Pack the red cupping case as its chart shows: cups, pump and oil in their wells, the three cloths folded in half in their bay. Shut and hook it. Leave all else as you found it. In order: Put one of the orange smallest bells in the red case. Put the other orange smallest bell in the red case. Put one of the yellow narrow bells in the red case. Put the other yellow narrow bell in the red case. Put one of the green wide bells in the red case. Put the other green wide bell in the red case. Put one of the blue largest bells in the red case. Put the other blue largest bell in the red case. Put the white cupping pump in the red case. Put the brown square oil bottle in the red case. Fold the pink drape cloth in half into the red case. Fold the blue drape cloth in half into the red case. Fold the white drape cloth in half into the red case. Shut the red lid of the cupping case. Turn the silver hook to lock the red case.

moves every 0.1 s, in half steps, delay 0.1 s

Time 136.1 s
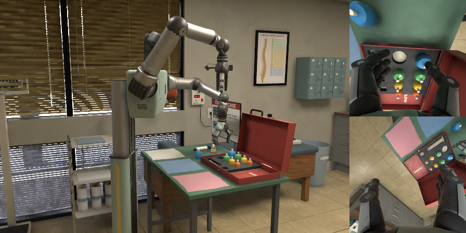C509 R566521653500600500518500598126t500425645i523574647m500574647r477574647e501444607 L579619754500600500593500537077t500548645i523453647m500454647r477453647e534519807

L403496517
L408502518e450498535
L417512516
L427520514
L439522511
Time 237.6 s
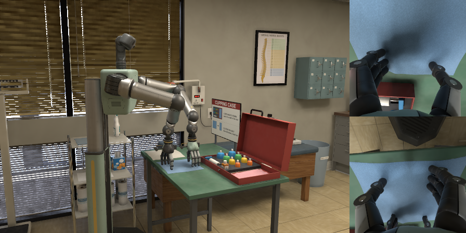C509 R489650713500600502463498593088t500445645i523550647m500550647r477549647e501539650 L531649728501600499463501593085t500555644i523448646m500452646r477450646e507532783

Rt500507501i500498500m500499500r500499500 Li500506500r500506500
Rt500513501i500495500m500497500r500496500 Lt500500501i500501501m500501501r500501501
Rt500514500m500495500 Lt500494501i500504501m500503501r500503501
Rt500514500i500494500m500494500r500494500 Lt500488500i500507500m500506500r500505500
Rt500513500i500494500m500494500r500495500 Lt500486500i500509500m500507500r500507500
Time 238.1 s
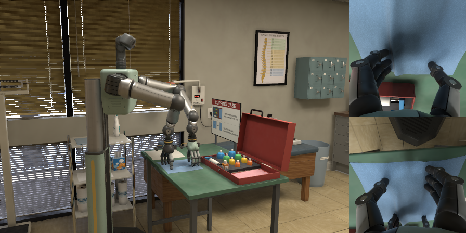C509 R489650713500600502463498593078t500450645i523545647m500546647r477544647e501539650 L531649728501600499463502593081t500555645i523452647m500456647r477454647e507532783

Rt500512500i500494500m500494500r500495500 Lt500486500i500509500m500507500r500508500
Rt500512499i500494499m500495499r500495499 L498504500t500487500i500508500m500506500r500507500
Rt500511499i500494499m500495499r500495499 Li500508500m500506500r500507500
Rt500508500i500495500 Lm500505499
Rm500497500r500497500 Lt500494500i500506500m500504500r500505500
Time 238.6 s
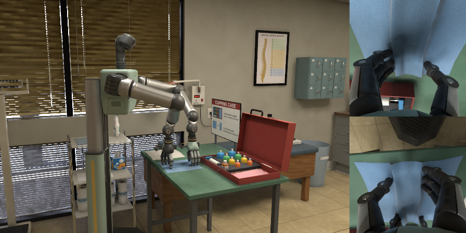C509 R489650713500600502463498593063t500458645i523538646m500538646r477537646e501539650 L530649728501600499462501593062t500544645i523460647m500464647r477461647e507532783

Rt500504500 Lm500503500
Lt500497500
Rt500503499 Lt500498500
Rt500503500 Lr500502500
Rt500502500i500499500 Lt500499500m500499500
Rt500504500i500498500 Lt500497500
Rt500507500i500497500m500498500r500497500 Lt500493500i500506500m500502500r500504500
Rt500512499i500494500m500496500r500495500 Lt500489499i500508499m500504499r500506499
Rt500513499m500495500r500495500 Lt500488499i500509499m500505499r500507499
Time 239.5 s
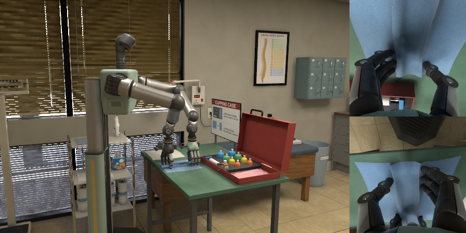C509 R489650714500600502463498593058t500460645i523535646m500535646r477534646e501539650 L530649728501600499462501593056t500542645i523462647m500469646r477464647e507532783

Rt500513498i500493499m500495499r500494499 Lt500488499i500509499m500505499r500507499
Rt500511498i500492499m500494499r500494499 Lt500488499i500508500m500504500r500506500
Rt500509498i500492499m500494499r500493499 Lt500489499i500507500m500504500r500506500
Rt500507499i500493500m500494500r500494500 Lt500489499i500507500m500504500r500506500
Rt500506500i500494500m500495500r500494500 Lt500490498i500508499m500505499r500506499
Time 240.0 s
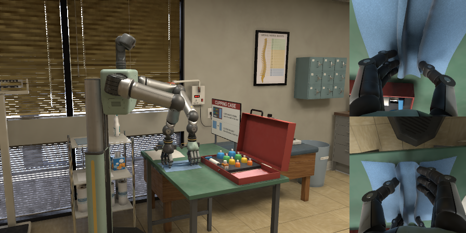C509 R489650714499600503463497593036t500474643i523526645m500527645r477526645e501539650 L531649728501600499462501593040t500533644i523470646m500475645r477473646e507532783

Ri500495500m500496500 Lt500491499i500509499m500505500r500506499
Rt500502500i500496500 Lt500493499m500505500r500505499
Rt500500501r500498501 Lt500496500r500504500
Rt500499501m500499501r500499501 Lt500499501i500507500
Rm500500501r500500501 Lt500501501m500501501r500501501
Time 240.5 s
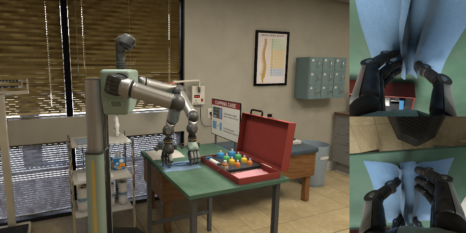C509 R489650714499600503463497593030t500476643i523523646m500523646r477522646e501539650 L531649728501600498462502593026t500525643i523474646m500481645r477479645e507532783

Rt500498501i500499501 Lt500502501
hold
Rt500493502i500506501m500506501r500507501 Lt500507502i500499501m500493502r500494502
Rt500478503i500522502m500521502r500522502 Lt500522503i500482502m500476503r500477503
Rt500469502i500529502m500530502r500530502 Lt500533501i500470501m500467502r500467501
Rt500464500i500531500m500531499r500531499 Lt500533500i500469500m500462499r500468501
Rt500464498i500529497m500522498r500523498 Lt500532497i500471496m500466496r500468496
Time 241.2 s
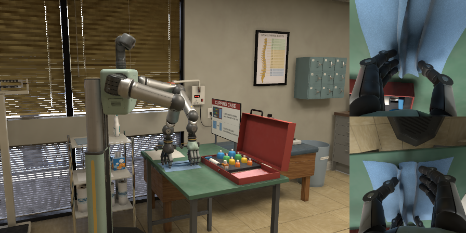C509 R489649714500600503462497593065t500463646i523543649m500545649r477544649e501539650 L530648729501600498462502593062t500542646i523457649m500462649r477459649e507532784

Rt500467495i500516497m500510498r500512498 Lt500526496i500480496m500471495r500476495
Rt500473494i500505499r500504499 Lt500522495i500494499m500490498r500488497
Rt500481494 Lt500517495i500502500m500502500r500501500
Rt500489496 Li500505501m500507501r500506501
Rt500501500i500498500 Li500505501m500506501r500506501
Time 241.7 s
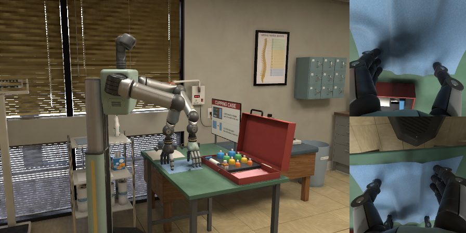C509 R489650713499600502463498593115t500428642i523562646m500560647r477560647e501539650 L531649728501600499463501593118t500569643i523435646m500434645r477434645e507532783

Rt500511503 Lt500493502i500505501m500504501r500505501
Rt500513504 Lt500489503i500505501m500503501r500504501
Lt500489504i500505501m500503501r500504501
Ri500498500m500499500r500499500 Lt500495503
Rt500509503i500497501m500497501r500497501 Lt500493503i500504501m500504501r500504501
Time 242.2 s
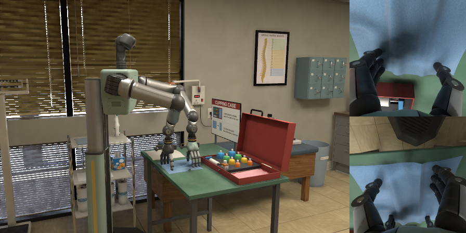C509 R489650713500600502463498593109t500433643i523560646m500560647r477560647e501539650 L530649728501600499462502593110t500567643i523439646m500439646r477439646e507532784

Rt500510503i500496501m500496501r500496501 Lt500489503i500506501m500506501r500506501
Rt500509502m500497500 Lt500487503i500506501m500506501r500507501
Rt500507501i500498500m500499500r500499500 Lt500488502
Rt500505501i500499500 Lt500491501m500504500r500504500
Rt500504501 Lt500494501i500503500m500502500r500502500
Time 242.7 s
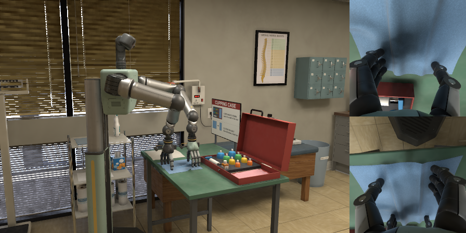C509 R489650713500600502463498593102t500437645i523557647m500557647r477556647e501539650 L530649729501600499463501593101t500562646i523443647m500444647r477444647e507532783

Lt500496500i500502500
R498502500
Rt500503500 Lt500497500
hold
Lt500498500
R498502500500498500500
R498504500 L498504498502500502500
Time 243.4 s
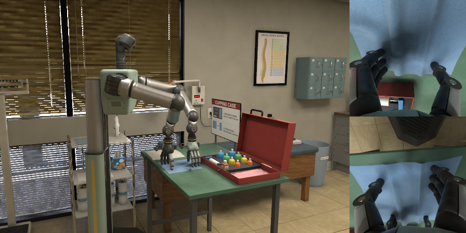C509 R489650714500600502462498593102t500437644i523557647m500557647r477556647e501539650 L530649728501600499463501593100t500562645i523443647m500444647r477445647e507532783

hold
Lm500501500
L498506500
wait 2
Rt500499501i500503500m500503500r500503500 Lt500502501i500498501m500497501r500497501
Rt500493501i500509500m500510500r500510500 Lt500508501i500491501m500491501r500489501
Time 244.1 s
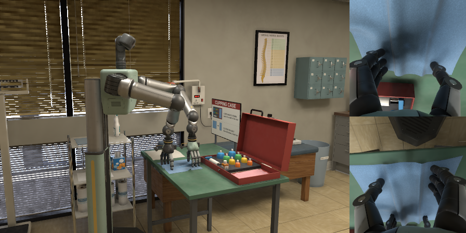C509 R489650714500600502462498592102t500437644i523557647m500557647r477556647e501539650 L530649728500600499463501593099t500561645i523444647m500445647r477445647e507532783

Rt500488501i500512501m500511501r500516500 Lt500513500i500487501m500483500r500483500
Rt500490501i500515500m500513500 Lt500511500i500483499m500484499r500485500
Rt500491500i500510499m500509499r500508499 Lt500509499m500489498r500485497
R501506494500500502500t500492498 Lt500509498i500495499m500496499r500490497
R499504494t500491496 Lt500511497r500492498
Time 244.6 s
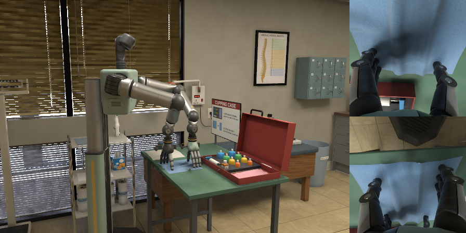C509 R489650714500600501462499592126t500429647i523574647m500573647r477573647e501539652 L531649728500600500463500593125t500570647i523426647m500427647r477427646e507532782

Rt500491496 Lt500511496r500494498
Rt500492496 Lt500507496r500501500
Lt500504497i500501500r500504501
Rt500498499i500499500
Lm500501501r500503501
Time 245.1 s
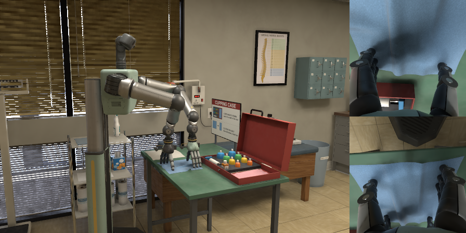C509 R489650714499600501462498592126t500420643i523575646m500574646r477574646e501539651 L531649728500600499463501593126t500579643i523424646m500425646r477424646e507532783

Rt500501500 Lt500500501i500503501
Rt500502501i500499501 Lt500499501r500503501
Rt500502501 Lm500502501r500503502
Rt500503502 Lt500497501
Rt500504502 Li500503502r500503502
Rt500504502 Lt500496502
Rt500504502 L498502500r500504501
R498494500t500505502 L498496500t500496502
